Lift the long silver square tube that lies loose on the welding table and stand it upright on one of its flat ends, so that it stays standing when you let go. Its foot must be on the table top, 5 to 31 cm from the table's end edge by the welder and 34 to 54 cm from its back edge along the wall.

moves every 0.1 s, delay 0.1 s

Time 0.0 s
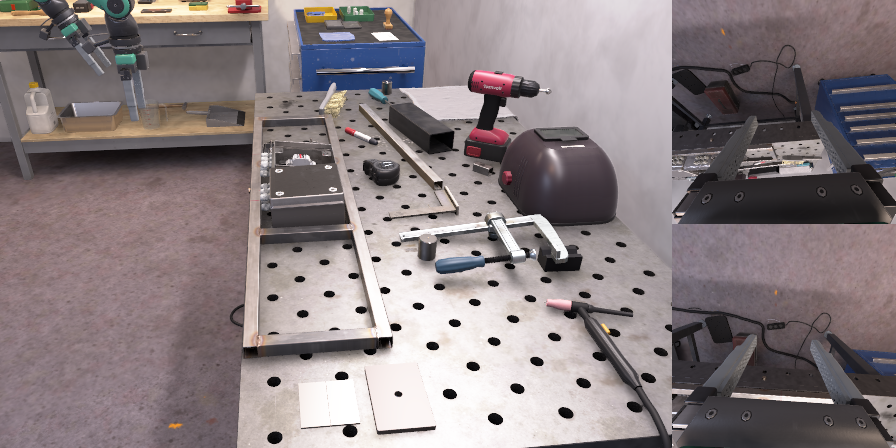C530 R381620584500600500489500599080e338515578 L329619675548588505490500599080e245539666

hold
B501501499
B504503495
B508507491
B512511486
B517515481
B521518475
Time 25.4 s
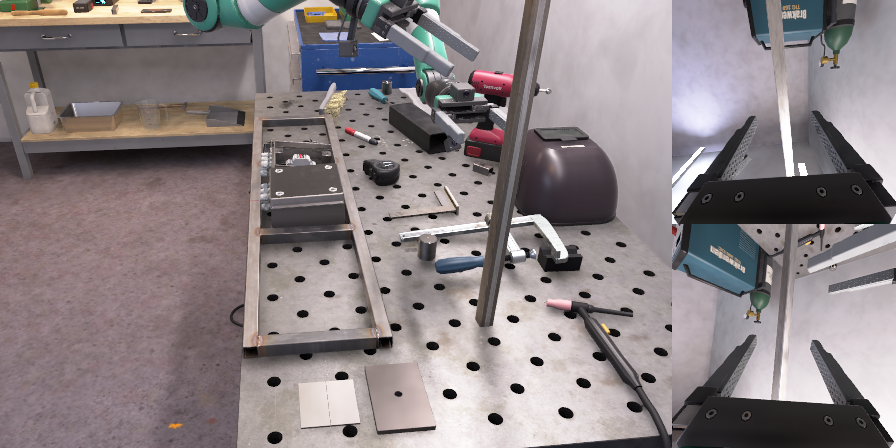C530 R544552449576542451554500584080e448543511 L558582457518499402598500518080e540540560

hold
hold
hold
hold
hold
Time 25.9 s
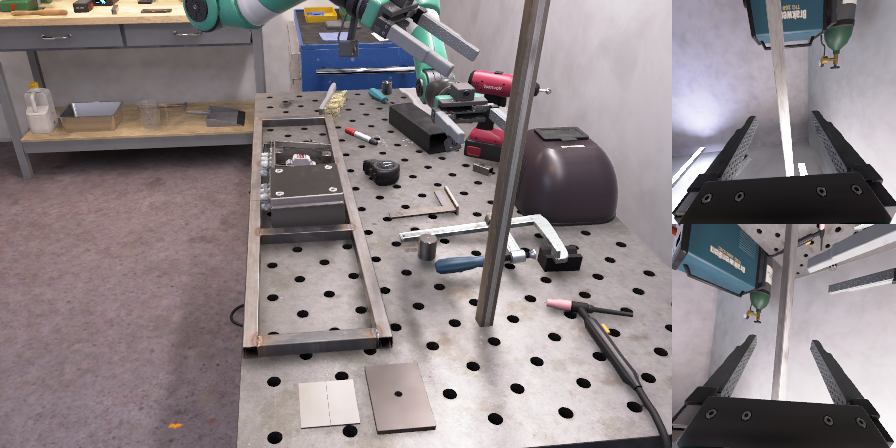C530 R544552449576542451554500584080e448543511 L558582457518499402598500518080e540540560

hold
hold
hold
hold
hold
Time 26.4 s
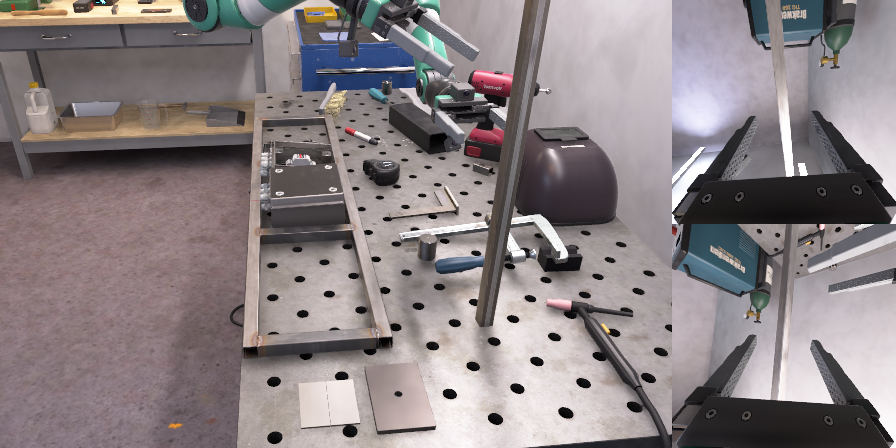C530 R544552449576542451554500584080e448543511 L558582457518499402598500518080e540540560

hold
hold
hold
hold
hold
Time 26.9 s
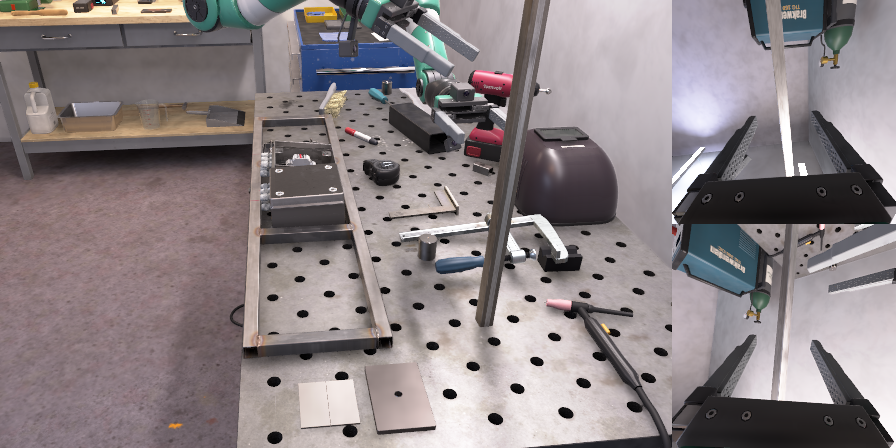C530 R544552449576542451554500584080e448543511 L558582457518499402598500518080e540540560

done
